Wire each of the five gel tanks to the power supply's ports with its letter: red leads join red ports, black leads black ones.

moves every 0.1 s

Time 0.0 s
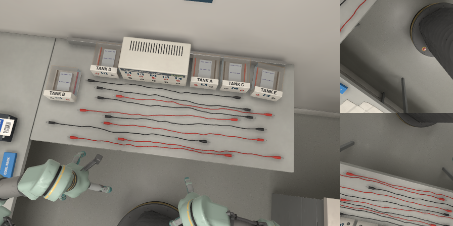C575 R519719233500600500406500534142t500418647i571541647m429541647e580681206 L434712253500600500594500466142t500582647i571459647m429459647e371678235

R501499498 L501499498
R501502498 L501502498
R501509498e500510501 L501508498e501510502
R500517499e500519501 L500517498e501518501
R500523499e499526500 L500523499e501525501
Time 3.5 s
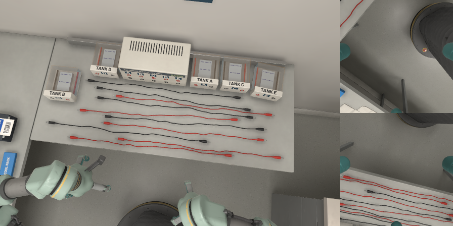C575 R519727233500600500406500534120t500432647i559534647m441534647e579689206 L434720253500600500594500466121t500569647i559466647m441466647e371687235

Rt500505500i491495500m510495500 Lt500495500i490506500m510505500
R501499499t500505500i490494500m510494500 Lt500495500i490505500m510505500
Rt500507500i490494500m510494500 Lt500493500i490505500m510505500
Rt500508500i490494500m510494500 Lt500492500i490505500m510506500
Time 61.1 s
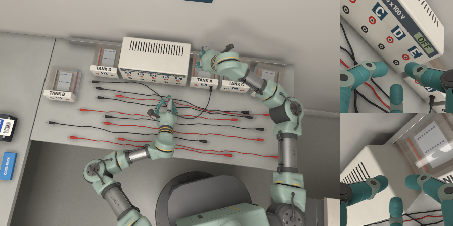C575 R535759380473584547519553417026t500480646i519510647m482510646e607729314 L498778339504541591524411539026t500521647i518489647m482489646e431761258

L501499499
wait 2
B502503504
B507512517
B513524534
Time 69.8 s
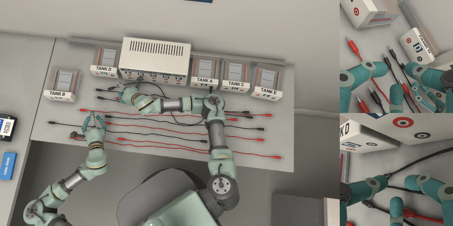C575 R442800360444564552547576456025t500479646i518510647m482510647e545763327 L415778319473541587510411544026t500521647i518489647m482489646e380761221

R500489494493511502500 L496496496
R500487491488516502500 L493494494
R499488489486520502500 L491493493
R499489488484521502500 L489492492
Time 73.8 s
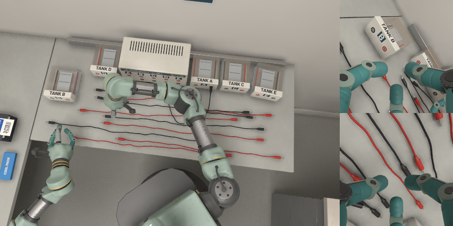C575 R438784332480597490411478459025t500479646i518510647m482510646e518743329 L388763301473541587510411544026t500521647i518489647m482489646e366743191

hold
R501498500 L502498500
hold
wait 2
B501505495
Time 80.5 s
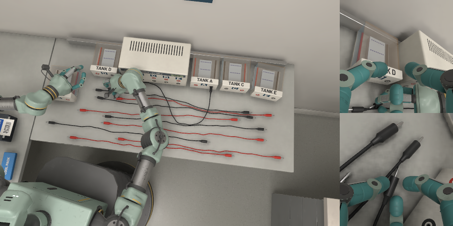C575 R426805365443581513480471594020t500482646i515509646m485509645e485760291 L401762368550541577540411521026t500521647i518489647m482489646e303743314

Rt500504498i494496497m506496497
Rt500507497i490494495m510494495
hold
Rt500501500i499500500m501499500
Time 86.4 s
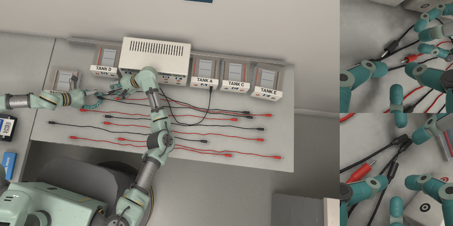C575 R435797360431572504468465588025t500479647i518510646m482510647e491759289 L415797350571564530559423525026t500521647i518489647m482489646e306746316

R484518500500501501500 L525515508
R486517500 L521513508
R488513499 L514510504
R491510498 L507509501
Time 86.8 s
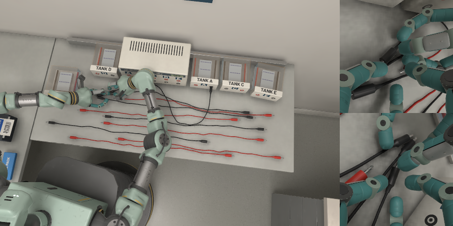C575 R431803361430572504469465589025t500479647i518510646m482510647e487762289 L421802353571564529559423525026t500521647i518489647m482489646e313749319

R492507498 L503508499
R493505499t500505500i497498500m504498500 L501506499
R496504499i496498500 L501504499
R498503499t500505500i496498500m504497500
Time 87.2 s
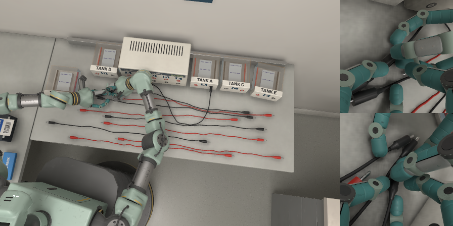C575 R429805361430571504469465589021t500482647i517510646m484509647e485763289 L422804353571564530559423524025t500521647i518490646m482489646e313751319

R500503499t500505500i496498500m504497500
R500503499t500505500i496498500m504497500
Rt500499500i496498500m500500499
Ri496497500 Li501497501
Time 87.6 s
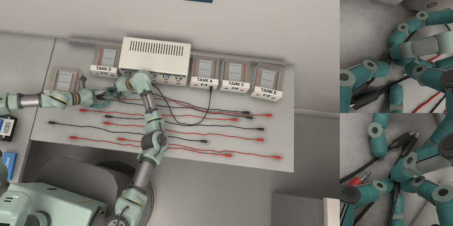C575 R428805361430571504470465589012t500487647i511507647m487509647e485763289 L422804353571564530559423524025t500521647i517491646m482490646e314751319

Ri496497500
Rt500501500i499499499m502498499 Li501496501
Rt500505498i494497496m507495497
Rt500509496i489493492m513492493
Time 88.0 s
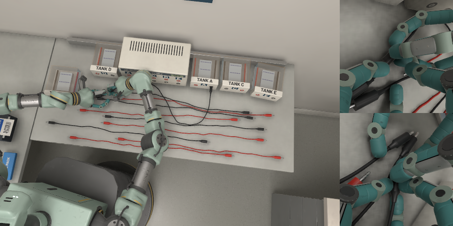C575 R428806361430571504470465589011t500487646i510506646m487508646e485763289 L422804353571564530559423524025t500521647i517492646m482490646e314751319

Rt500511495i486492491m515491492 Li501495501
hold
Rm514491492
R501500498 L499499498i502494502
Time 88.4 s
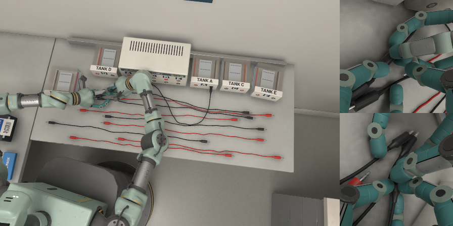C575 R428806361430571504470465589009t500488645i509505646m488508646e485763289 L422804353571564530559423524025t500521647i517491646m482490646e314751319

R502490498 L490491493
R503478497 L479480488
R509465496t500508496i489494493m512492493 L470467483
R515456493t500507497i491495495m510494495 L465456479i501500500
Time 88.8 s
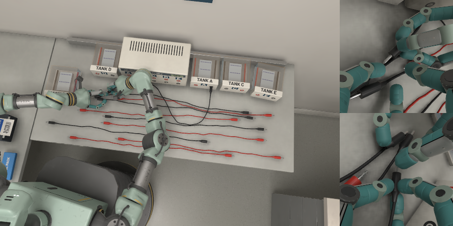C575 R429803361430571504470465589009t500488646i509505646m488508646e487762289 L419802351571564530559423525027t500521647i518486648m482490646e309748317

R523454490 L465450476i500503499
R529457489 L467448475i499504499
R531462489 L471450476
R529469490 L476454479
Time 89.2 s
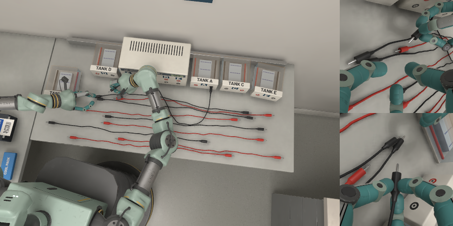C575 R436789358430572504470465589009t500488646i510505646m488508646e495757288 L407786344571564530559423524026t500521647i518489647m482490646e297738311

R521478492 L483466484
hold
hold
hold
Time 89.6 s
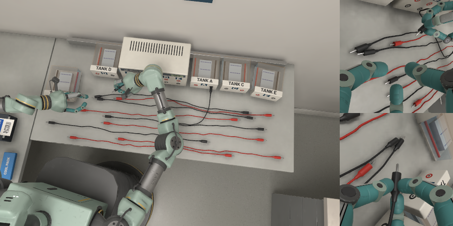C575 R441784357430572504470465589009t500488646i510505646m488508646e499754287 L403778340571564530559423525026t500521647i518490647m482490646e293733308

hold
hold
R501498498
B493499500
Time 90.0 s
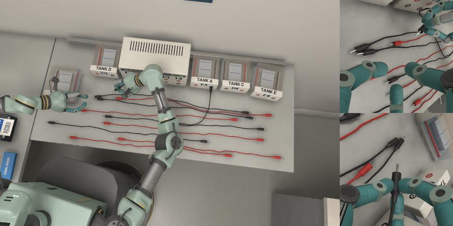C575 R441784357430572504469465589009t500488646i510505646m488508646e500754287 L403778340571564530559423525026t500521647i518490647m482490646e293733308

B480497500
L500497496500500500500 B464494500
B451492500
B442490500
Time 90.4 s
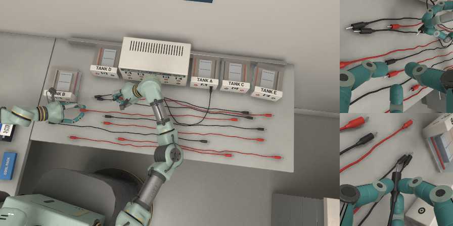C575 R440784341430572504469465589009t500488646i510505646m488508646e499754274 L401777325571564529559423525026t500521647i518490647m482490646e291733295

B439489500
L501500501 B441490501
B449491501
B460493500
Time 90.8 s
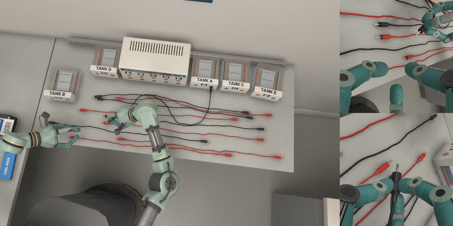C575 R437783317430572504469465588009t500488646i510505646m488508646e495754250 L398777301571564530559423525026t500521647i518490647m482490646e288733271

B474496500
hold
hold
hold
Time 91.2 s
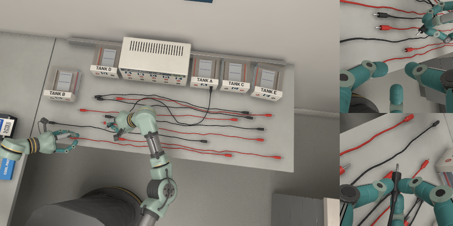C575 R436784314430572504469465589009t500488646i510505646m488508646e493754244 L397778298571564529559424525026t500521647i518490647m482490646e287733265

hold
hold
hold
hold
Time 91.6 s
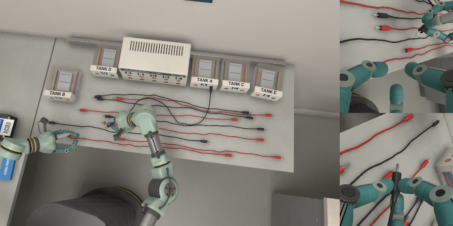C575 R436783314430572504469465588009t500488646i510505646m488508646e494754244 L397777297571564530559423525026t500521647i518490647m482490646e287733265

hold
hold
hold
hold
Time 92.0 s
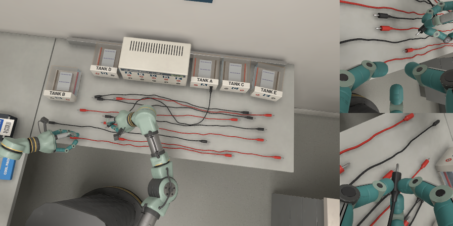C575 R436784314430572504469465589009t500488646i510505646m488508646e494754244 L397778297571564529559423525026t500521647i518490647m482490646e287733265

hold
hold
hold
R502500504501508502500
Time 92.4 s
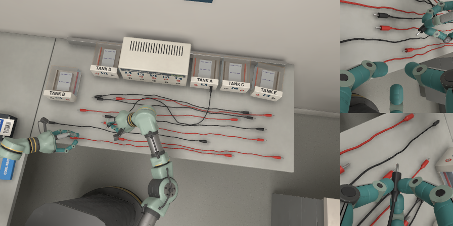C575 R436784314430572504469465589009t500488646i510505646m488508646e494754244 L397777297571564529559423525026t500521647i518490647m482490646e287733265

R504502509502516504500
R506504515503523506500
R508504519503525507500
R508504522503526508500
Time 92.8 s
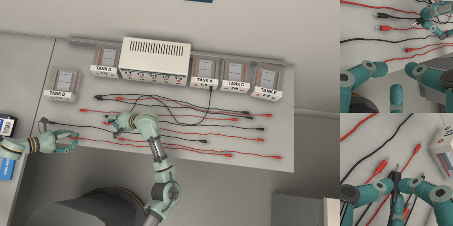C575 R437785319429567521491462592009t500488646i510505646m488508646e497759240 L397777297571564529559423525026t500521647i518490647m482490646e287733265

R508505524503527508500
R508506524503527508500
R508505525504527508500
R509506525504527508500
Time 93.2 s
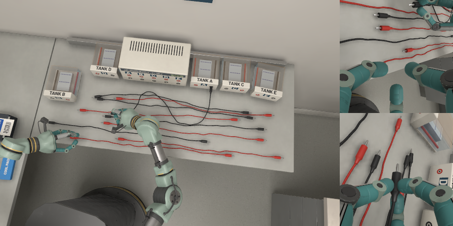C575 R440787327433561542520460589009t500488646i510505646m488508646e499765236 L397777297571564529559423525026t500521647i518490647m482490646e287733265

R508506525504527507500
R508505525503527507500
R507505525503527507500
R507505525504527508500
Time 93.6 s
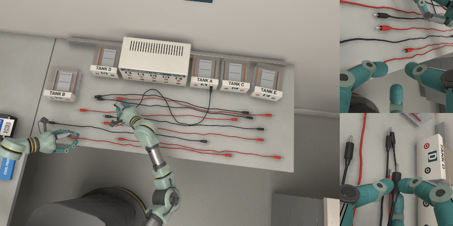C575 R442789336443555561547460579009t500488646i510505646m488508646e498770234 L397777297571564529559423525026t500521647i518490647m482490646e287733265

R507506525504527508500
R507506525504527508500t500508496i489495494m510493494
R506507525503527507500
R506507525503528507500t500509495i488494493m512492493
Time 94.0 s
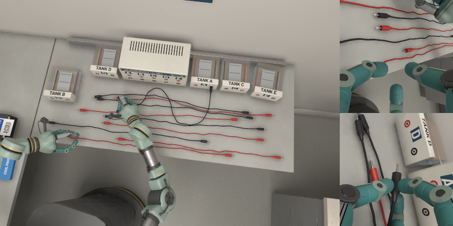C575 R444791345458549577569462561009t500488646i509505646m488508646e493775234 L397777297571564529559423525026t500521647i518490647m482490646e287733265

R506508525503528507500t500508496i490494494m511493494
R506509525504528507500t500509496i488494493m512492493
R506510525504527507500t500510495i487493492m513491492
R506511524504527507500t500511495i486493492m514491492
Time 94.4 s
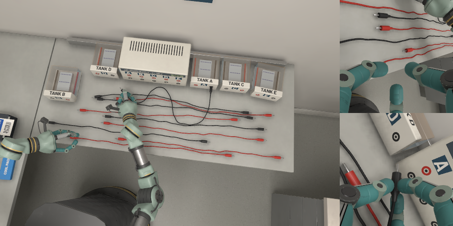C575 R446794353478543587586467538009t500488646i509505646m488508646e481781235 L397777297571564529559423525026t500521647i518490647m482490646e287733265

R505513523503527507500
R504517522503525507500
R503519520502521505500
R501516513501514503500
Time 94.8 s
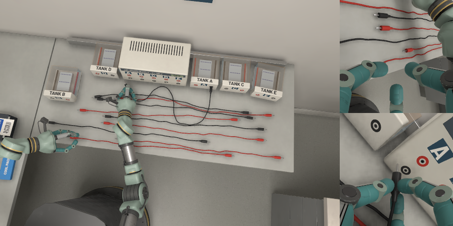C575 R448799361498540592595473514008t500488646i509505646m488508646e465784237 L397777297571564529559423525026t500521647i518490647m482490646e287733265

hold
Rt500509495i488494493m512492493
R501500499t500507497i490495495m510493495
hold
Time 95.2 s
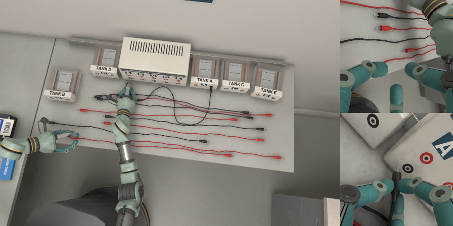C575 R448801362501540592596473510009t500488646i509505646m488508646e461783238 L397777297571564529559423525026t500521647i518490647m482490646e287733265

hold
Rt500508496
hold
hold
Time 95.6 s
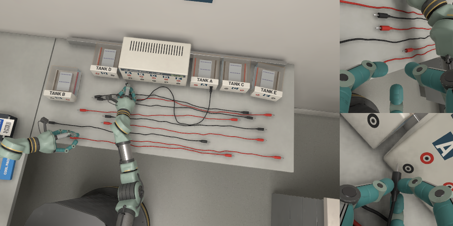C575 R448801362502540592596473510009t500488646i509505646m488508647e461783238 L397777297571564529559423525026t500521647i518490647m482490646e287733265

hold
hold
hold
hold
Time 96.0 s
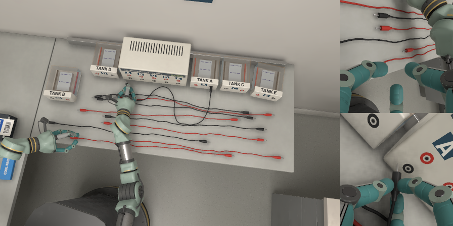C575 R448801362502540592596473510009t500488646i509505646m488508647e461783238 L397777297571564529559423525026t500521647i518490647m482490646e287733265

hold
hold
hold
R513487493
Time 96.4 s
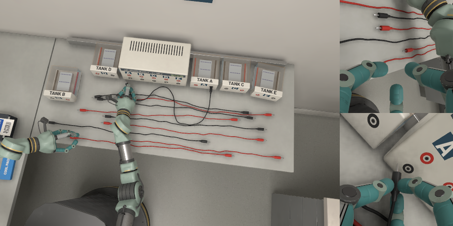C575 R448801362502540592596473510009t500488646i509505646m488508647e461783238 L397777297571564529559423525026t500521647i518490647m482490646e287733265

R525475487
R538463482
R545457478
R547453478e540498491
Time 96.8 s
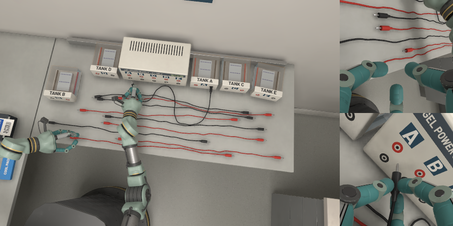C575 R457793358502540592596473510009t500488646i509505646m488508647e468785236 L397777297571564529559423525026t500521647i518490647m482490646e287733265

R546450478501500500500e540493493
R544446479e539488496
R540443481
R533439485
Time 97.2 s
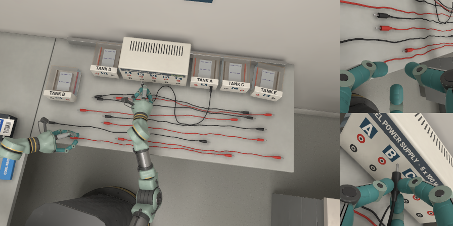C575 R472776352502540592596473510009t500488646i509505646m488508647e480783234 L397777297571564529559423525026t500521647i518490647m482490646e287733265

R523438490
R500445502
R478457512
R460474520
